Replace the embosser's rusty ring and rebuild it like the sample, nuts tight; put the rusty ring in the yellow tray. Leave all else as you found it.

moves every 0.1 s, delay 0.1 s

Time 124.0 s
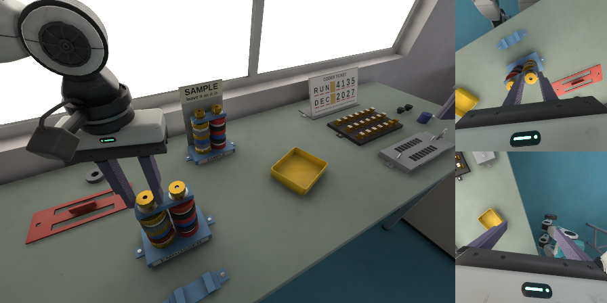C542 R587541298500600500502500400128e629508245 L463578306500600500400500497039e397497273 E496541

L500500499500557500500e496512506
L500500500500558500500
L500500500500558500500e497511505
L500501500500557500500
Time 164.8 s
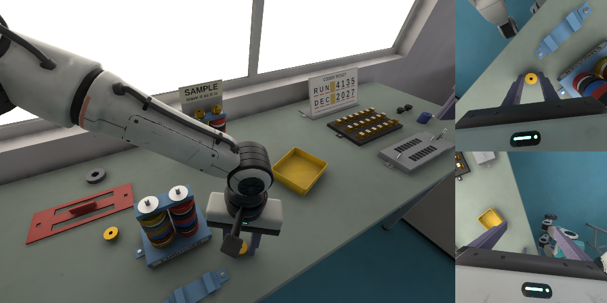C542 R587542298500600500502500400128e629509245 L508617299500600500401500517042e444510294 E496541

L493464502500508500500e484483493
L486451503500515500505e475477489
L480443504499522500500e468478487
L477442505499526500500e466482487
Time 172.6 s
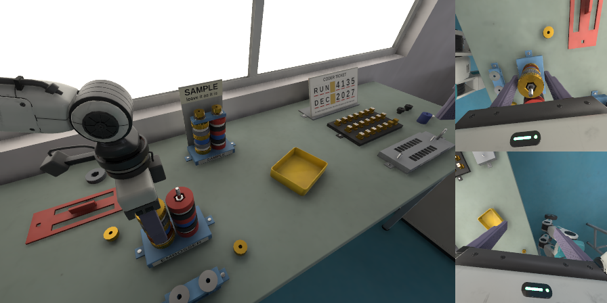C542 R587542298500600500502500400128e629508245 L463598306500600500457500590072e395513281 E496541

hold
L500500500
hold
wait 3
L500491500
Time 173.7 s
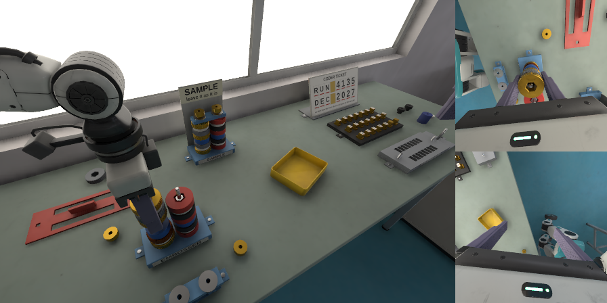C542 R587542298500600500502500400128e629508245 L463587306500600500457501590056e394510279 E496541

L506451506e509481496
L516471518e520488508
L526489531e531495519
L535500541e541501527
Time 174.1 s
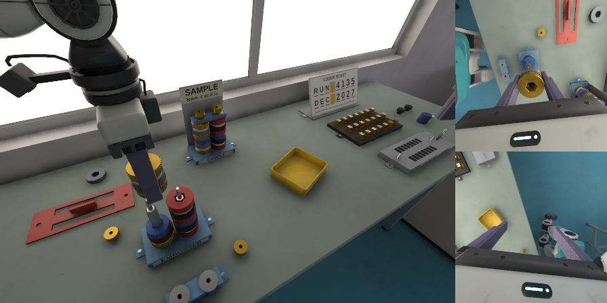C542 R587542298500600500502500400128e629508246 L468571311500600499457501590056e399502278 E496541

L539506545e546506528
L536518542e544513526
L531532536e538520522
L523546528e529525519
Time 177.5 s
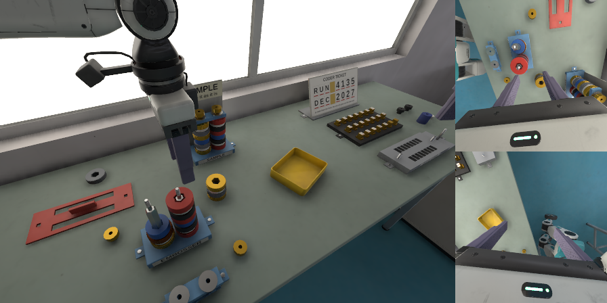C542 R587542298500600500502500400128e629509245 L474573317501600501457499590064e407502283 E496541

L468503463e465502477
L478513474e476506485
L488532486e489512498
L496548495e497518508
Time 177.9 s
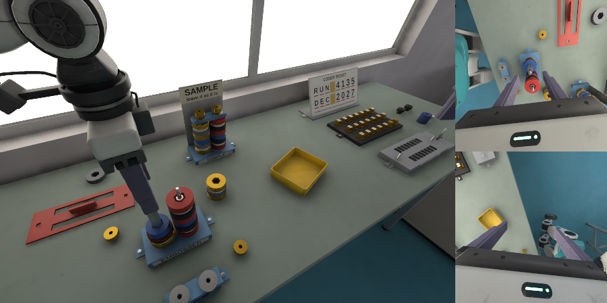C542 R587542298500600500502500400128e629509245 L464576306501600501457499590064e395503276 E496541

L499555499e502522513
L500553500e502521512
L500539500500500500500
L501524500
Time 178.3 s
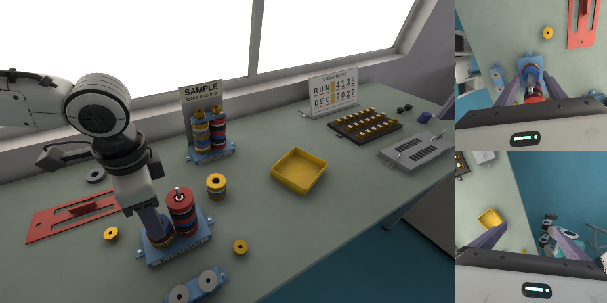C542 R587542298500600500502500400128e629508245 L463600306500600500457500590064e395513281 E496541

L501511500
L500503500500500500474
L499500500
hold
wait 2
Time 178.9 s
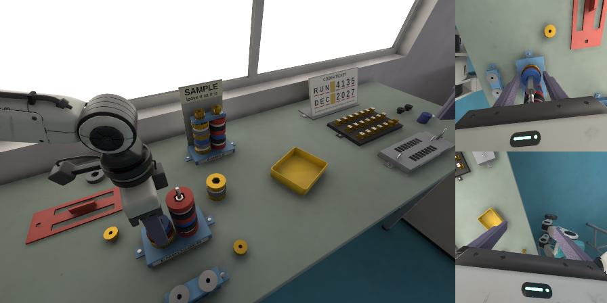C542 R587542298500600500502500400128e629508245 L463603306500600500457500590064e395514282 E496541

hold
hold
hold
hold
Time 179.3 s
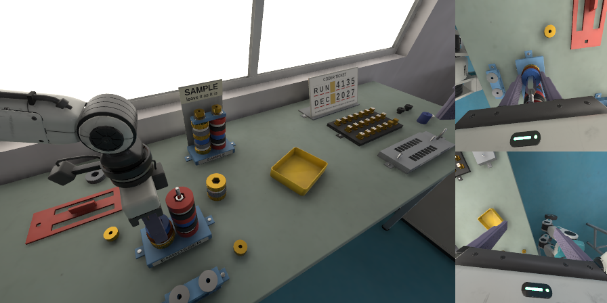C542 R587542298500600500502500400128e629508245 L463603306500600500457500590048e395514282 E496541

hold
L500491500
L500480500
L500464500
L500451500e499479489
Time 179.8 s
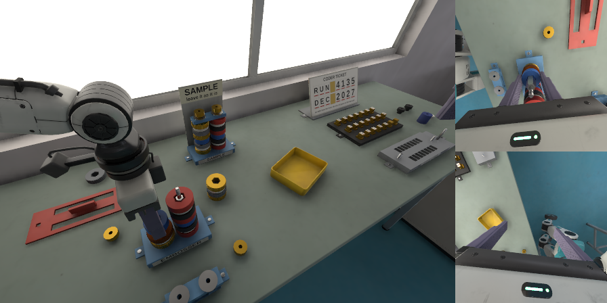C542 R587542298500600500502500400128e629508245 L463597306500600500457500590048e395513281 E496541

L501446500e501476488
L502450501e504479491
L510466504
L519483510
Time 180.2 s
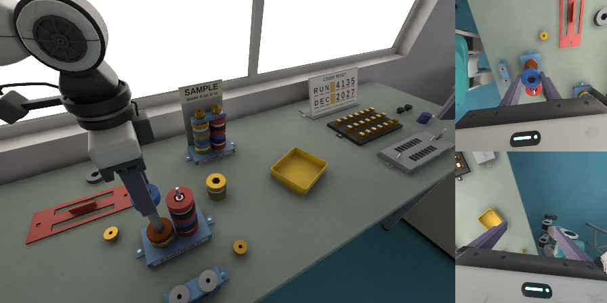C542 R587542298500600500502500400128e629508246 L465574307500600500457500590048e396503277 E496541

L527497514
L530505515
L521517511
L509526505e507507508
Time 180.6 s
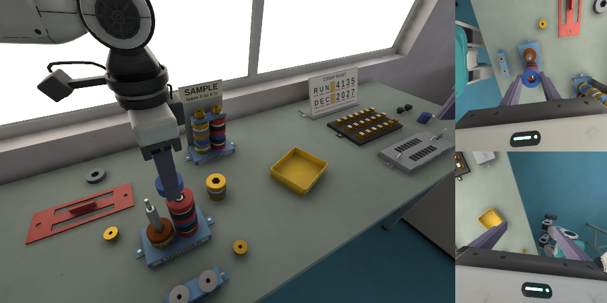C542 R587542298500600500502500400128e629508245 L475574311499600500457500590048e405502282 E496541

L502524501
L500516500
L500508500
hold
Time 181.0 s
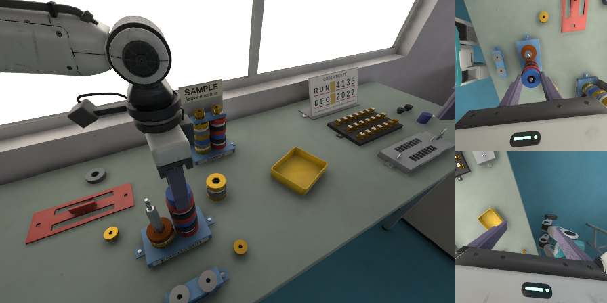C542 R587542298500600500502500400128e629508245 L477583312500600500457500590048e407505285 E496541

hold
L499500500500500500515
hold
hold
hold
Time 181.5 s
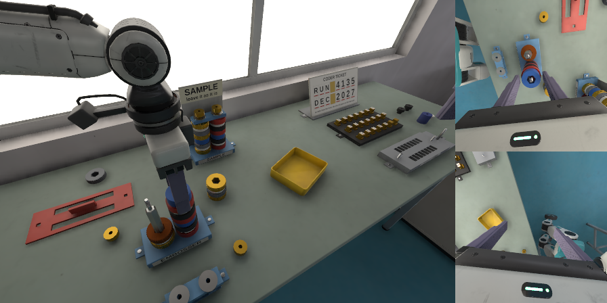C542 R587542298500600500502500400128e629508245 L476583312500600500457500590063e407505285 E496541

L500496500
L500488500
L499479501
L495471503
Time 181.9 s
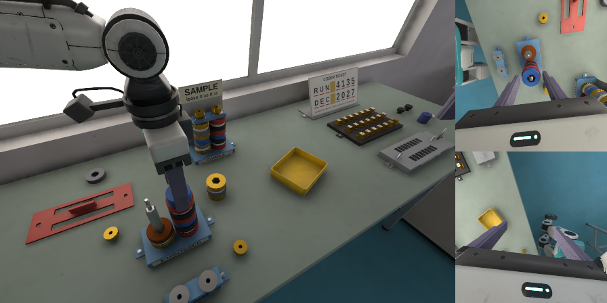C542 R587542298500600500502500400128e629508245 L476580312500600500457500590063e407504284 E496541

L485475508500500500508
L471489517e484501491
L459503523500500500510e479507491
L452510527e477513491
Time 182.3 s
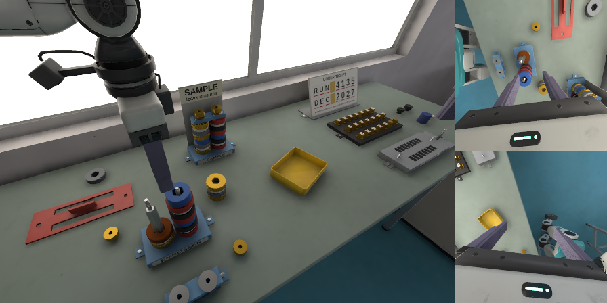C542 R587542298500600500502500400128e629509245 L467572318500600500457500590066e403503281 E496541

L449516528e478516492
L450521528e481518494
L451524528e484518496
L451526527e487518497
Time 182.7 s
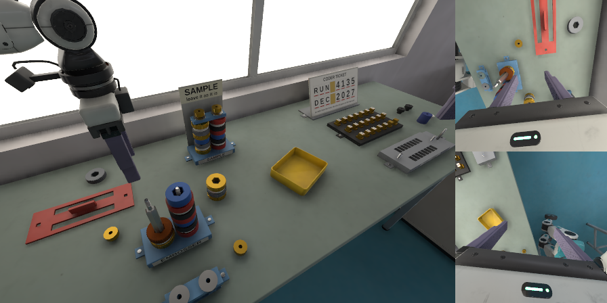C542 R587542298500600500502500400128e629508245 L446580330500600500457500590073e393509278 E496541

L452526527e490517499
L452527527e493517501
L452527527500501500500e496518503
L452527527e500518506
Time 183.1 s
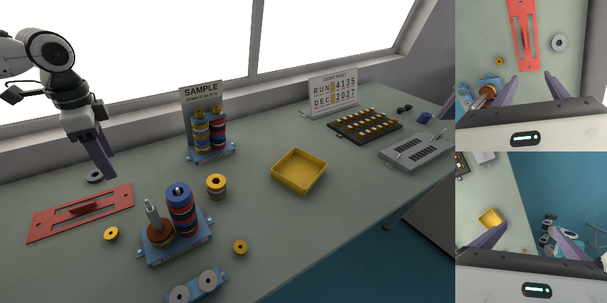C542 R587542298500600500502500400128e629508245 L425592343500600499457501590073e388517277 E496541

L454526527501500501500e503517508
L456524526e506518510
L463520522e508515510
L475514515
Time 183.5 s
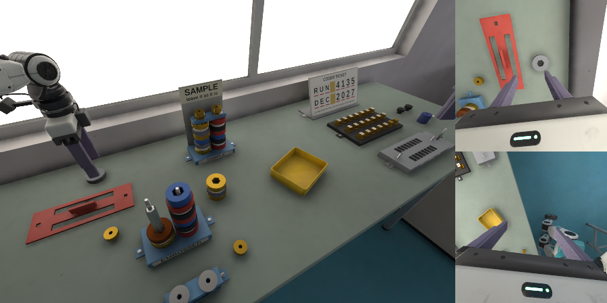C542 R587542298500600500502500400128e629508245 L405603354500600499458501591073e390525281 E496541

L488507509
L496502504
hold
hold
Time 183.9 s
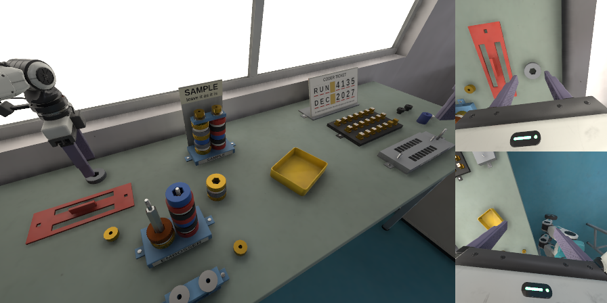C542 R587542298500600500502500400128e629509245 L400606357500600500458500591073e392529283 E496541

hold
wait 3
L499506501
L498514502500499500500
L498524502
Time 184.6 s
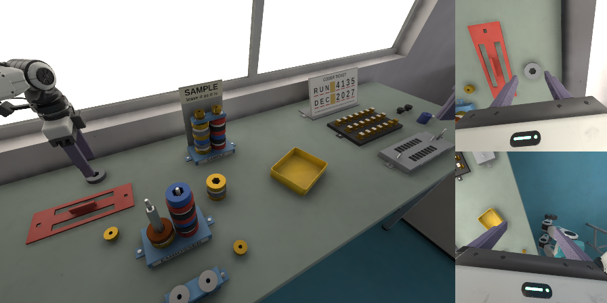C542 R587542298500600500502500400128e629509245 L400606358500600500458500591073e392529283 E496541

L497528502500498500500
L497524501
L499516500
L500508500
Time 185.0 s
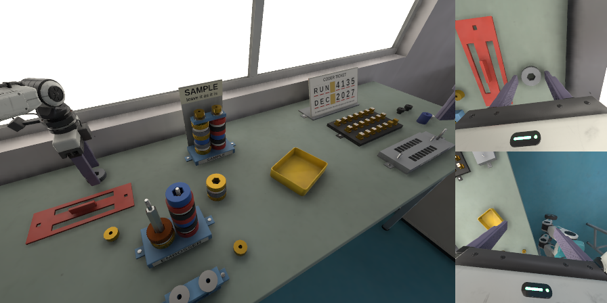C542 R587542298500600500502500400128e629509245 L399617358500600500455500590073e394535285 E496541

hold
hold
L500499500500500500473
hold
L500500500
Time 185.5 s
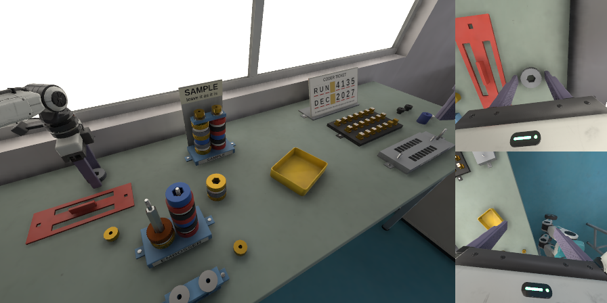C542 R587542298500600500502500400128e629509245 L399619358500600500455500590073e394536285 E496541

hold
hold
hold
hold
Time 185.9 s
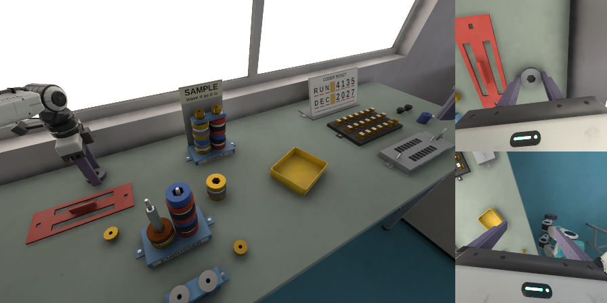C542 R587542298500600500502500400128e629509245 L399619358500600500455500590055e394536285 E496541

hold
R492502500500499500497
R481505501500498500488
R465508501500497500500
R452511501500495500482
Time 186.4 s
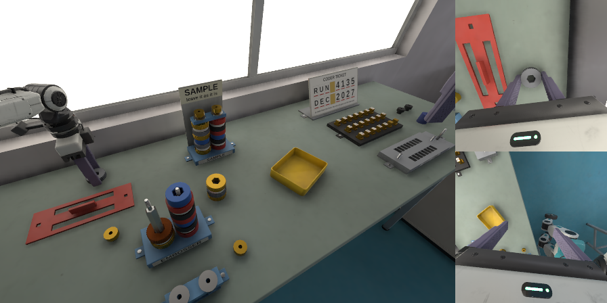C542 R582543299500600500504500400116e628507247 L399619358500600500455500590055e394536285 E496541

R443513502500494500500e478474519
R440514502500494501490e472472522
R439514502500494501500e468474525
R439515502500494501491e464476527
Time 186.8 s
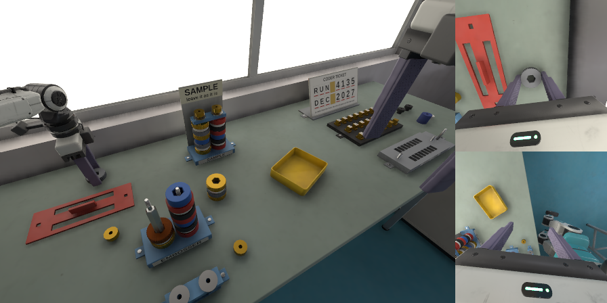C542 R557549300501600500512500401096e619496255 L399619358500600500455500590055e394536285 E496541

R438515502500494501500e460479527
R438514502500494502490e457483527
R438514503501494502500e454486527
R438514502501494501494e450489526
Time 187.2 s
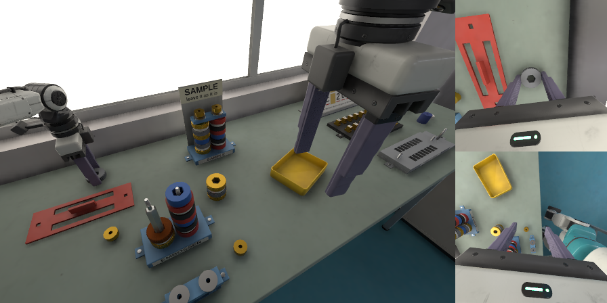C542 R528556302501600500522500403077e596485271 L399619358500600500455500590055e394536285 E496541

R438514502500494501500e447493524
R438514502500494502500e446498522
R438514503500494502500e445502519
R438514503501494501500
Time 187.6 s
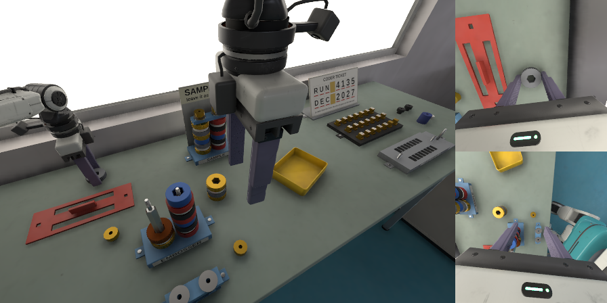C542 R505562303501600499530499405071e578484279 L399619358500600500455500590055e394536285 E496541

R438515503501494501500
R439515503501494501500
R441514503501494501500e445515505
R446515502500495501500e449517501
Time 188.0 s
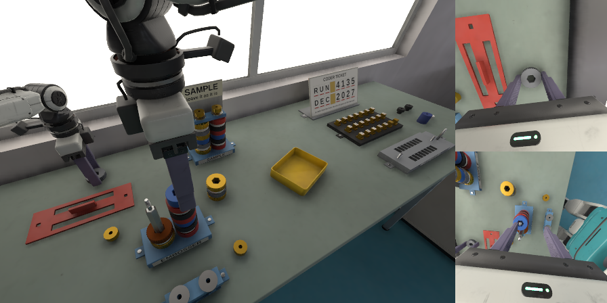C542 R478568305501600500538499408071e553488286 L399619358500600500455500590055e394536285 E496541

R460522502500496501500
R477531502
R490545503501499501500
R497555502
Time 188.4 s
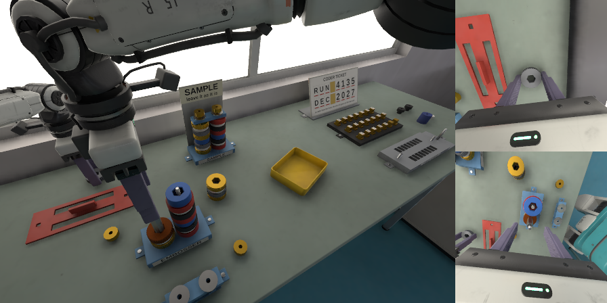C542 R464580306501600499543499410071e535496288 L399619358500600500455500590055e394536285 E496541

R500558500e493520509
R500552500
R500538500
R500523501e499514506
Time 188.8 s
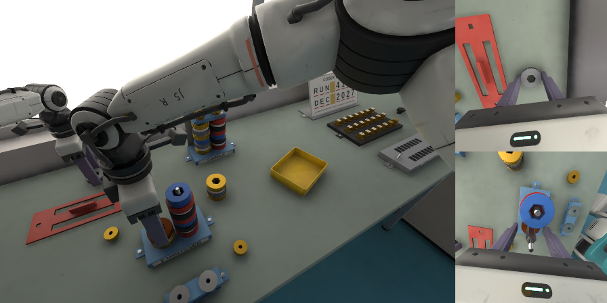C542 R463605306500600500543500410071e531507293 L399619358500600500455500590055e394536285 E496541

R500510501e502509504
R500503500
hold
hold
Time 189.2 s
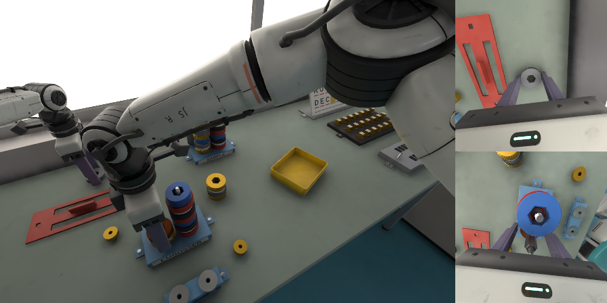C542 R463607306500600500543500410071e531509294 L399619358500600500455500590055e394536285 E496541

hold
R500500500500500500474
hold
hold
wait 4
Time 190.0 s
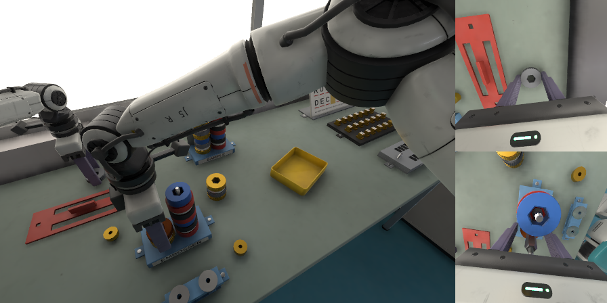C542 R463607306500600500543500410071e531509294 L399619358500600500455500590055e394536285 E496541

hold
hold
hold
hold
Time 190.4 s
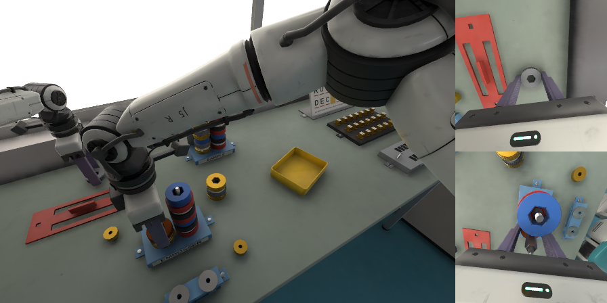C542 R463607306500600500543500410055e531509294 L399619358500600500455500590055e394536285 E496541

hold
R500491500
R500479500
R500462500
R500448500
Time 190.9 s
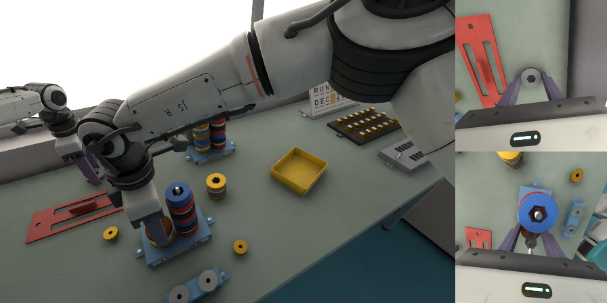C542 R463603306500600500543500410055e532507293 L399619358500600500455500590055e394536285 E496541

R500440500
R501440501
R506452504500501500500e509480491
R514468509500503500500e515484495
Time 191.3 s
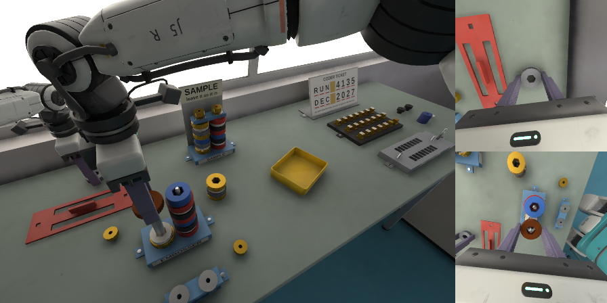C542 R464579306500600500543500410055e536498290 L399619358500600500455500590055e394536285 E496541

R529486517500505500500e526491503
R542498524500507500500e538495507
R551505529500509500500e543498508
R554507531500510500500e543501507
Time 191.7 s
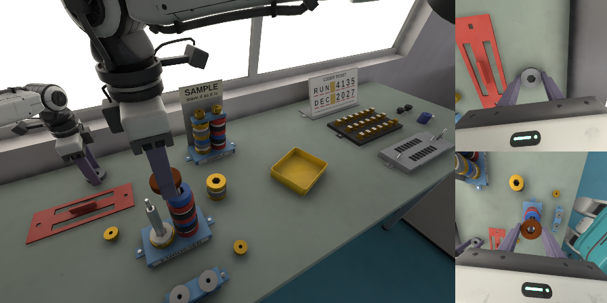C542 R476571312500600500537501407055e547493290 L399619358500600500455500590055e394536285 E496541

R554511531500510500500e541503505
R553515531500510499500
R552519530500509499500
R551521529500509500500
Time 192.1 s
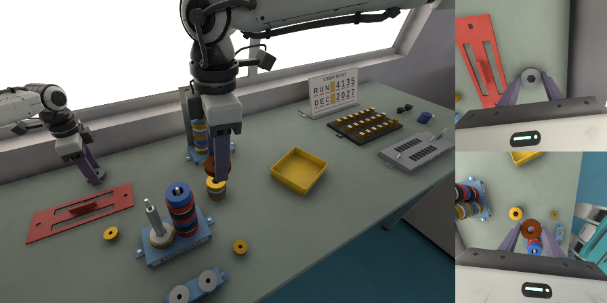C542 R502577327500600500520500402055e570496292 L399619358500600500455500590055e394536285 E496541

R550522529500510500500
R550522530500510499500e527513501
R550522530500510499500e524513500
R550522529500509500500
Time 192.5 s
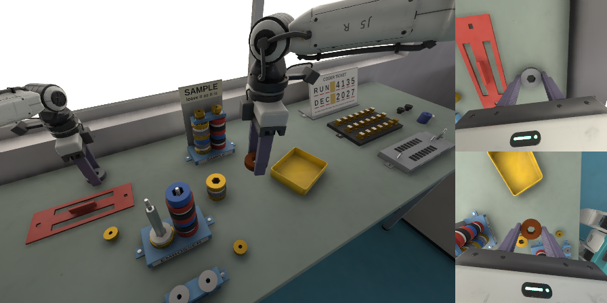C542 R522586337500600500508500400055e580501292 L399619358500600500455500590055e393536285 E496541

R551522530501509500500e526524502
R551522529501510499500e523525502
R549521528500510499500e516521502
R544519526500508500500e513521502
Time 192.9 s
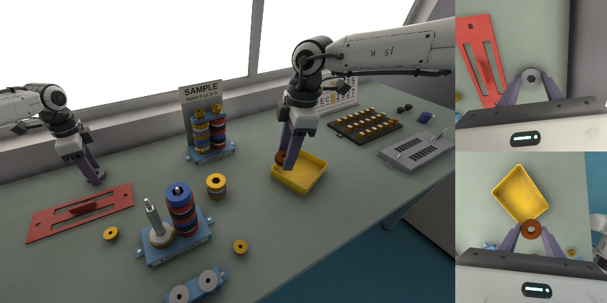C542 R545596350500600500493500400055e591510293 L399619358500600500455500590055e393536285 E496541

R533514520501506500500e511520502
R521509512501504500500
R509503506
hold
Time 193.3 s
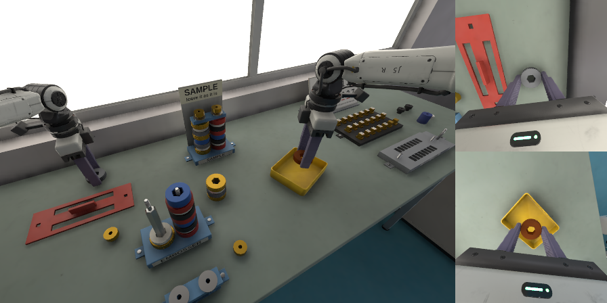C542 R560603358499600500483500401055e595519293 L399619358500600500455500590055e393536285 E496541

R499498500500500499500
hold
hold
R499508499
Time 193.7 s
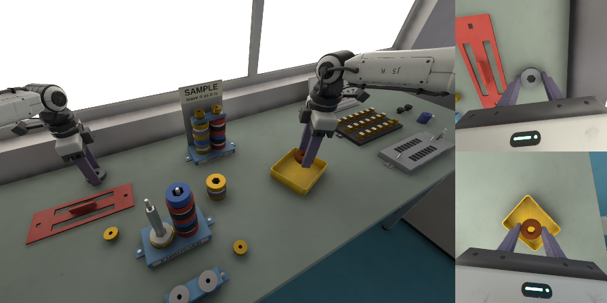C542 R561603358500600500483500401055e595519294 L399619358500600500455500590055e394536285 E496541

R498518499
R498527499
R499530499
R499524499
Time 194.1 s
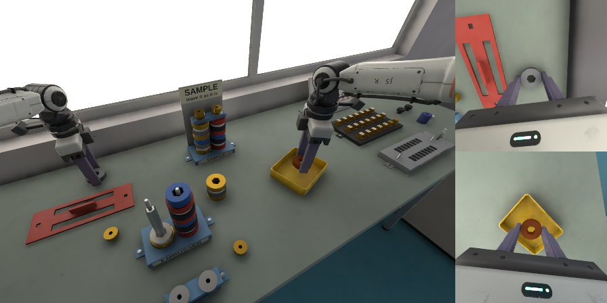C542 R560611358500600500483500401055e595522295 L399619358500600500455500590055e394536285 E496541

R499514500
R500505501
R500501500
hold
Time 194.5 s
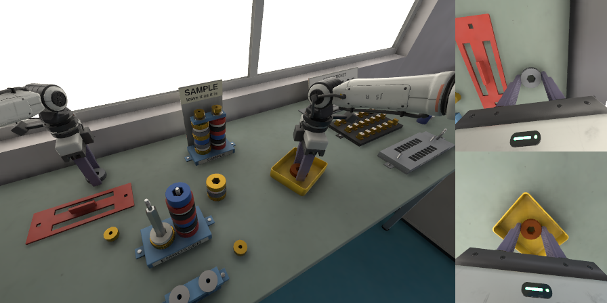C542 R560618358500600500483500401055e594526296 L399619358500600500455500590055e394536285 E496541

hold
R500501500500500500514 L501491499
L503482497
L513471491e491480491
L524465482e487474486
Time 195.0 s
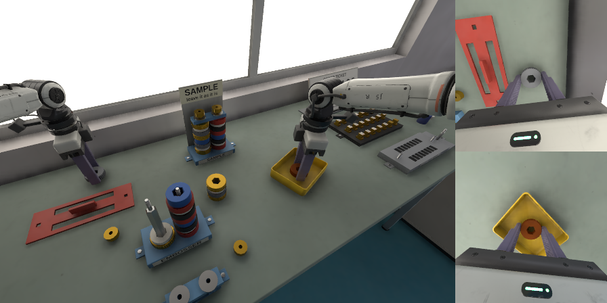C542 R560618358500600500483500401055e594526296 L400615358500600500456500590055e393534284 E496541

R500501499 L534463474e485475482
L540465469e488476483
L543466466499501499500
R501499500 L544466466
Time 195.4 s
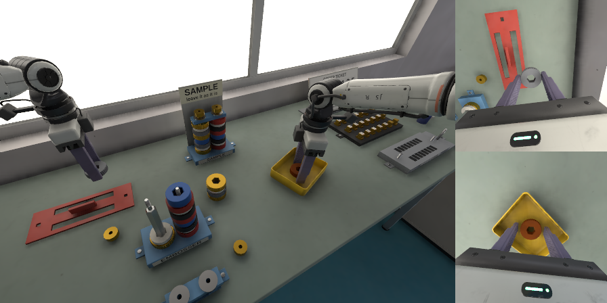C542 R560618358500600500483500401069e594526296 L413601347499600501455499590055e386523277 E496541

R501491500 L544466466
R500481500 L544467467
R501468496 L544467467e505481497
R504458489 L544467466e509477498
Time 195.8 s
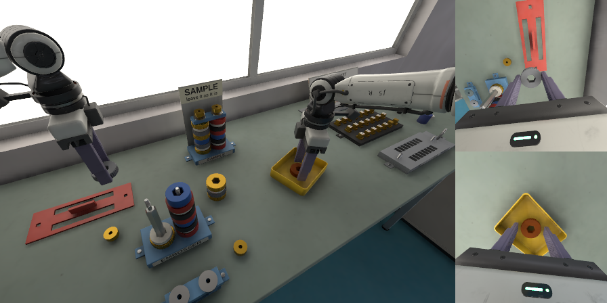C542 R560614358500600500483500401069e595524295 L431586332500600500456499590055e385516273 E496541

R510458474 L546471465
R514463460e533475470 L547477464500501500500
R517466453e536479465 L546486466
R518466451e536485462 L542495469
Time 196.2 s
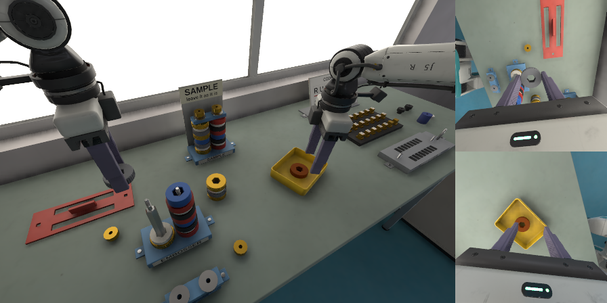C542 R563597347500600501483501401069e604514286 L450575316499600501457499590055e389507273 E496541

R518467450e534491460 L530501478
R518467449e531496460 L517503487499500499500
R517468451e528501461 L507502495
R516470455e524504465
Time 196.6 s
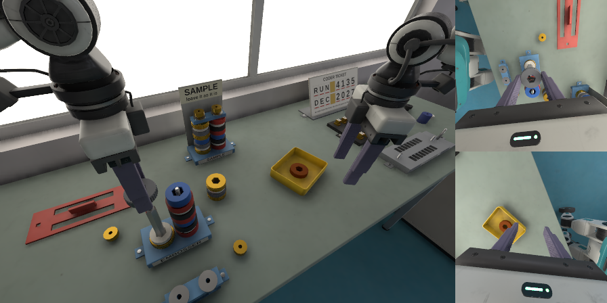C542 R570582326500600501483501401069e619509268 L463574306500600500457500590055e394503275 E496541

R512478466
R508486479
R504494490
R501498497
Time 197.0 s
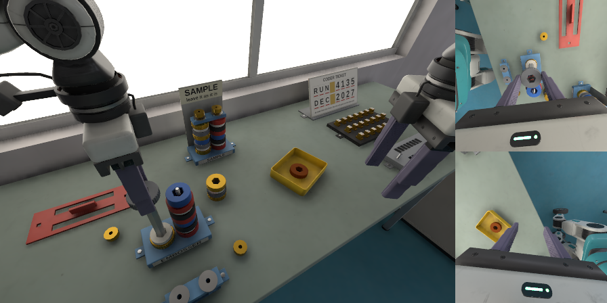C542 R575573311500600501483501401069e627512256 L463575306500600500457500590055e395503276 E496541

hold
R500500500
L500500500
L500505500
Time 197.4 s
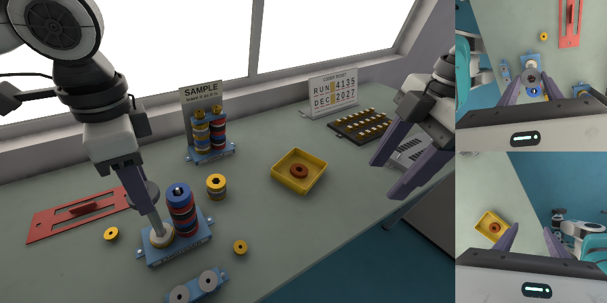C542 R575572310500600500483500401069e627512256 L463575306500600500457500590055e395503275 E496541

L500512500500501500500
L500519500
L500522499
L500519500
